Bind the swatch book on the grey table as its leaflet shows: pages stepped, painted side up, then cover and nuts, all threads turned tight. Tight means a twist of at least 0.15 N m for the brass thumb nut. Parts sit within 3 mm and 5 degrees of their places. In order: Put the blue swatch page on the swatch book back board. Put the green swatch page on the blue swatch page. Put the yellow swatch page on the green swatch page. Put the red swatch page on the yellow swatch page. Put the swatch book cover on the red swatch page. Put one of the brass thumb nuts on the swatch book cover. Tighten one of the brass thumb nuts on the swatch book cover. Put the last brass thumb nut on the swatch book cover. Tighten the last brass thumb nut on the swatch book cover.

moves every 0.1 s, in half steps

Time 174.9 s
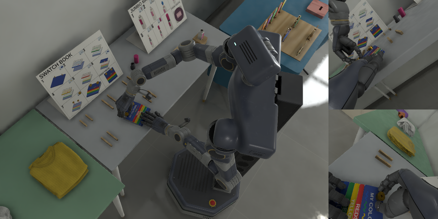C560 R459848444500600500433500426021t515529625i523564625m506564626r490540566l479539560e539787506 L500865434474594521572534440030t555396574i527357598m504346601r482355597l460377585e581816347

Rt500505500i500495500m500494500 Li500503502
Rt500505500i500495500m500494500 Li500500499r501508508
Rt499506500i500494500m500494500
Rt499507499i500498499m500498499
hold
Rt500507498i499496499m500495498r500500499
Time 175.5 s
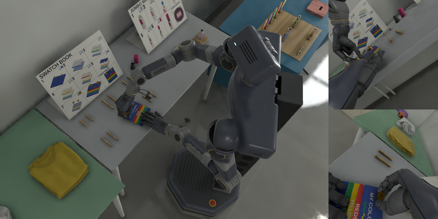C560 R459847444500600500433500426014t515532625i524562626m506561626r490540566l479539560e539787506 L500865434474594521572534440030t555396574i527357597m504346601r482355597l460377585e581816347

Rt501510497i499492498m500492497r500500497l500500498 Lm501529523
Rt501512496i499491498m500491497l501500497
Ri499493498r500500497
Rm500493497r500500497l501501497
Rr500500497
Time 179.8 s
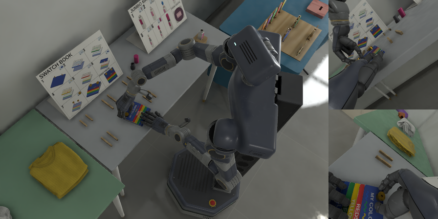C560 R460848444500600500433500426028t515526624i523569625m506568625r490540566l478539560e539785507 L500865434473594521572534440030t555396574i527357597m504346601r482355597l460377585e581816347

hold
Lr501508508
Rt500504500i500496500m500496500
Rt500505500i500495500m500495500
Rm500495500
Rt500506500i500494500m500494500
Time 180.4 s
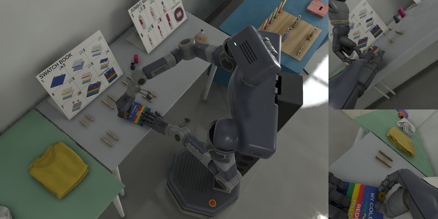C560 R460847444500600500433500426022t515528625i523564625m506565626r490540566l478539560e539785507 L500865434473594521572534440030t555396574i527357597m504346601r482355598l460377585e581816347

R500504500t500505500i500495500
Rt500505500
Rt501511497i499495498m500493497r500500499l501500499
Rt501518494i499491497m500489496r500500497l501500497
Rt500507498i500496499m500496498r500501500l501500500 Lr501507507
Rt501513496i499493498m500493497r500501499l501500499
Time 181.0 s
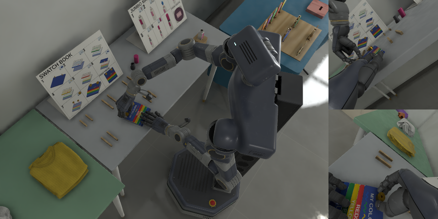C560 R460847444499600500433500426018t515530625i524562626m506564626r490540564l478539558e539785507 L500865434473594521572534440030t555396574i527357597m504346601r482355598l460377585e581816347

Rt501519494i498490497m499490496r500501498l501501498
Rt502523492i498488496m499488495r500500497
Rt502524492m499487495r500500497l501501498
Rm500487495r500500497l501501498
Ri498488496l501501498
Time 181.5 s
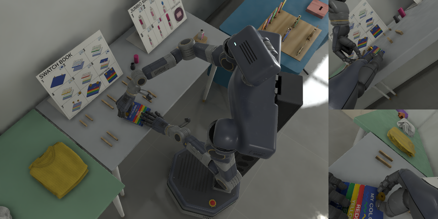C560 R460847444499600500433500426017t515531625i524562626m506564626r491540561l478541555e539785507 L500865434473594521572534440030t555396574i527357597m504346601r482355598l460377585e581816347

Rr499500497l500501498
Rr499500497l500501498
Rt502522492l500501498
Rm500488495r500501498l501501498
R502504501498504499500
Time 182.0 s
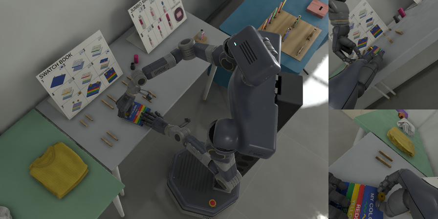C560 R460847444499600500433500426017t515531625i524562626m506564626r490541557l477542552e539785507 L500865434473594521572534440030t555396574i527357597m504346601r482355598l460377585e581816347

R502504501498524499500t502522493
R502504501500546500500r499501499l501500499
R502504501500556500500m499487495
R499504502500556500500
R498502503500536500500t506521494i498490497r500502499
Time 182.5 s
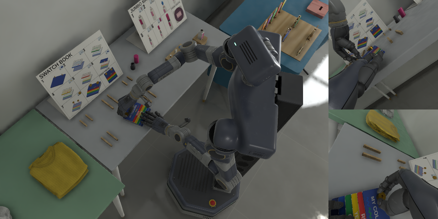C560 R460848444499600500409499459008t513536623i524557624m506562625r490542556l477542551e542789507 L500865434473594521572534440030t555396574i527357597m504346601r483355598l460377585e581816347

R499502502500514500500t503514495i499494498m500490496
Rt503513495i499495498m500491496
R499502502t502512496m500492497 Lr500507507
Rt502511497i498496499m500493498
Rt502510497
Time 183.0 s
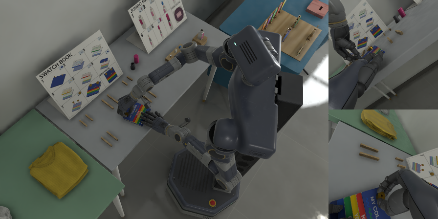C560 R460848444499600500408499461009t513536624i524559625m505562625r491543556l477542551e543790506 L500865434473594521572534440030t555396574i527357597m504346601r482355597l460377585e581816347

hold
Rt503509498i499495499m501494498
R500504500t502502499i499498499m501497499
R500506500t502503499i499498499r499500502l501499501 Lr501506507
Rt502503499r499499504l502498503
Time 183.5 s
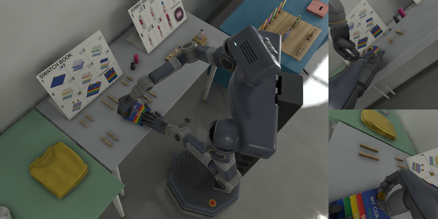C560 R460848444499600500408499461011t515534624i524559625m506561626r490543557l477542552e543790506 L500865434473594521572534440030t555396574i527357597m504346601r482355597l460377585e581816347

Rt501505499i499497499m500496499
Rt501510498i498495499m500493498
Rt501513496i498494498m500492497r500500499l500501499
Rt499503500i497497500m498495499
Rt499504501i497495500m498494500
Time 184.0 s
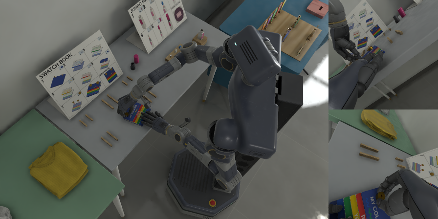C560 R460847444499600500408499461011t514534624i523559626m504560626r490542558l477541553e542790506 L500865434473594521572534440030t555396574i527357597m504346601r482355598l460377585e581816347

Lr500506506
Rt501506500i497495499m500495499
Rt501506499i497497499m502495498
Rt501503498i498499499m502498498
Rm502499499
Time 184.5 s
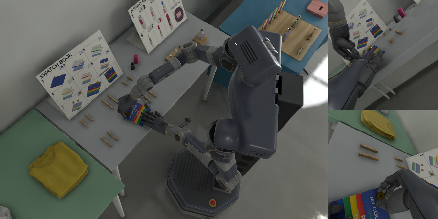C560 R460847444499600500408499462013t511533626i523563627m503558626r490542558l477541553e543790506 L500865434473594521572534440030t555396574i527357597m504346601r482355597l460377585e581816347

Rt502504498i497495498m502499499 Lr501506506
Rt503505499i499493498
hold
hold
R502504497t503498499i502501498m502507499r500499506l501499505e496494502
R504502498t503495499i502505498m502510499
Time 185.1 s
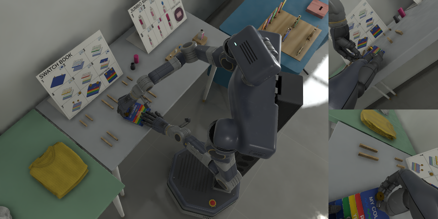C560 R459847444499600500408499461017t512530625i522564627m504559625r490541559l477541554e542790506 L500865434473594522572534440030t555396574i527357597m504346601r482355597l460377585e581816347

R502500497m502509500r500499506l501499505
Rr500499504l502499503
Ri500501500
Rr500500501
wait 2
Rt500505500i500492500m500495500
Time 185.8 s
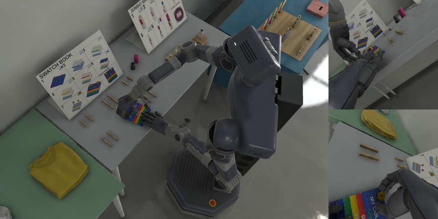C560 R460847444499600500408500461028t515525624i524568625m506568625r490540566l479539560e542789507 L500865434473594522572534440030t555396574i527357597m504346601r483355597l460377585e581816347

Ri500490500
Rt500505500i500495500m500495500
Rt500504500i499500500m501495500
Rt500501500i499498500m500499500
Rt501506498i499494498m500497498r500500499l500500499
Rt501511496i499491497m500495497r500500497l500500497
Rl501500497
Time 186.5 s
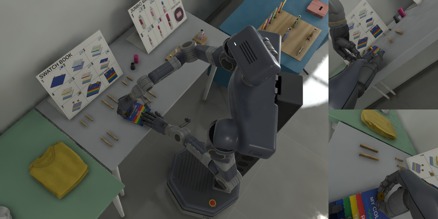C560 R460847444499600500408499461016t515531624i524562625m506563625r490540564l479539558e542789507 L500865434473594522572534440030t555396574i527357597m505346601r483355597l460377585e581816347

Rt501511497i499492498m500494498r500500497
Rr500500497l501501497
Lr500505506
Rr500500497l500500498
Rr500500497l500500498
Rt501516495i498490497m499492497l500500498
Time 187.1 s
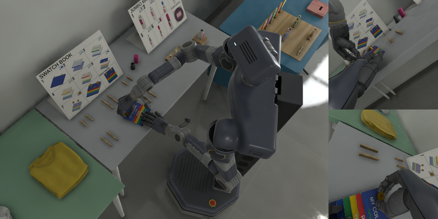C560 R460847444499600500408499461016t515531624i524562626m506562625r490540560l479540554e542789507 L500865434473594522572534440030t555396574i527357597m505346601r482355597l460377585e581816347

Rt501517494i498489496m499491496r500501498l500501498 Lr500505505
Rr500501498
Rl500501499
Rr499501499l500501499 Lr500506506
Rt501517495m500492497
R502500501500512500500r499501499
R502500501500532500500r500502499
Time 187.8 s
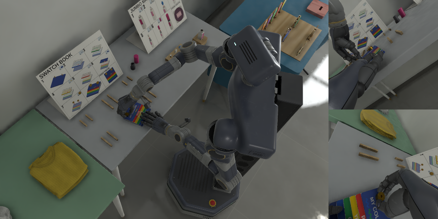C560 R460847444499600500406499465015t515532624i524561625m506562625r490542557l478541551e542790506 L500865434473594522572534440030t555396574i527357597m504346601r482355597l460377585e581816347

R500500500500548500500t502518494i498489496m500491496
R499500502500554500500t503520493i497487496m500489496 Lr500505506
R500500503500554500500t504518494i498489497m500491496e492520467
R500500503500554500500t505516495i498490497
R500500503500542500500t505517494
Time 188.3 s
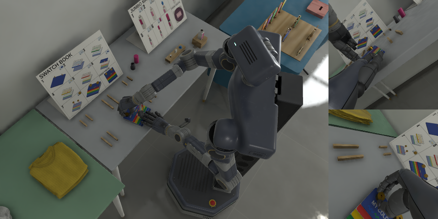C560 R460847444499600500401499512014t513533624i525560626m506562625r490543556l478541551e542797498 L500865434473594522572534440030t555396574i527357597m505346601r482355597l460377585e581816347

Rt505520493i497488496m499489496 Lr500505505
R500500503501504498500t505518494i497490496m500491496
Rt506520493i497488496m500490496
Rt506523492i496487495m500489495 Lr500505506
R500500503500500500500t507528488i496484493m499486493
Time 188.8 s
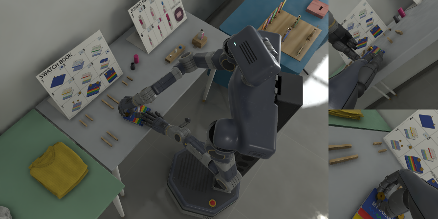C560 R460847444500600500402500520013t513533624i525560626m506562625r490543556l478541551e541798496 L500865434473594522572534440030t555396574i527357597m505346601r482355597l460377585e581816347

hold
Lr500504504
Rt507528488 Lm500529523
R500500503500510500500
R500500503500526500500 Lr500506506
R500500503500538500500 Li500501501m500530523
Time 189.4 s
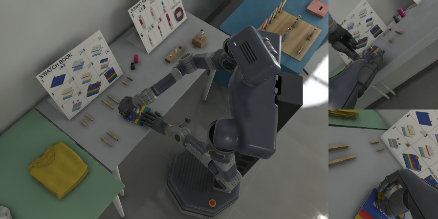C560 R460847444499600500404499529013t514533624i525560625m506561625r490543556l478541551e540798494 L500866434474594522572534440030t555396574i527357597m504346601r482355597l460377585e581816347

R500500503501542498500t507526489i496484494m500487494e478498469 Li500501502
R500500503501534498500
hold
Li500499500
hold
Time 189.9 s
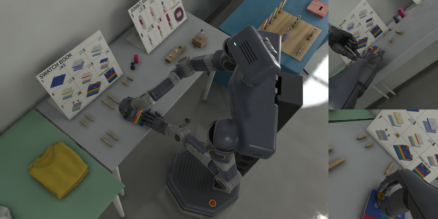C560 R460847444499600500413499550013t514533624i524561625m506561625r490543556l478541551e537798489 L500865434473594522572534439030t555396574i527357597m504346601r482355597l460377585e581816347

Rt508525490
R500500500
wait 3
Rt504516495i498490497m499492497
Rt501503499i500498499m500499499
Rt500499500i500501500m500501500
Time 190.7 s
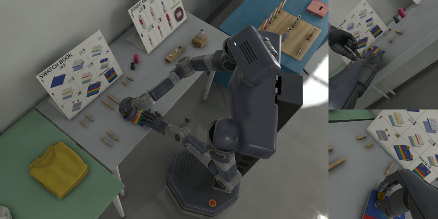C560 R460847444500600501413499549015t514532624i525561626m506562625r490543556l478541551e537798488 L500865434473594522572534440030t555396574i527356597m504346601r482355597l460377585e581816347

Rt500498500i500503500m500502500
Rt500497500i499504500m500503500
Rt501494500i500506500m500506500r500499501l500499501
Ri499505500m500505500r500500503l501498503
Rm500502500r500499504l500498505
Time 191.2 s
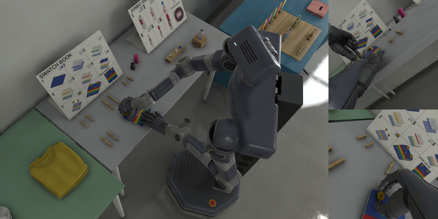C560 R460847444500600500413500550028t515526624i524568626m506569625r490542558l479540553e537798488 L500865434473594522572534440030t555396574i527356597m504346601r482355597l460377585e581816347

Rt500499500i499500500r500497504
Rr500498505l500500502
R499500502500488500500r500499505l501500502
R499500502500454500500
R500500500498426499500r500500502l500500502e532492558
